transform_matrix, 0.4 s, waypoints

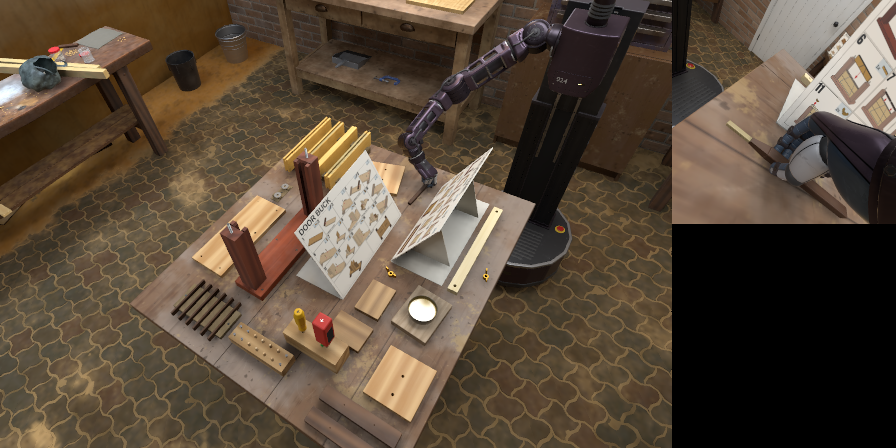R 465 -336 6, 0 0 -100, 11 99 0, 9, tips 12 27 104, 20 49 105, 5 49 105, -9 35 47, -16 29 49. Base. Camera 1618 117 1232, -50 -41 -77, -56 83 -8
matrix: -0.994 0.107 -0.003 0.465 0.107 0.994 -0.002 -0.336 0.003 -0.002 -1.000 0.006; gripper: 0.009; thumb: 0.012 0.027 0.104; index: 0.020 0.049 0.105; middle: 0.005 0.049 0.105; ring: -0.009 0.035 0.047; little: -0.016 0.029 0.049
base: 0.000 0.000 0.000

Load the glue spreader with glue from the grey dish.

matrix: -0.990 0.114 0.084 0.477 0.117 0.993 0.025 -0.331 -0.080 0.034 -0.996 0.055; gripper: 0.000; thumb: 0.014 0.045 0.098; index: 0.018 0.040 0.101; middle: 0.004 0.041 0.102; ring: -0.009 0.036 0.047; little: -0.015 0.030 0.050
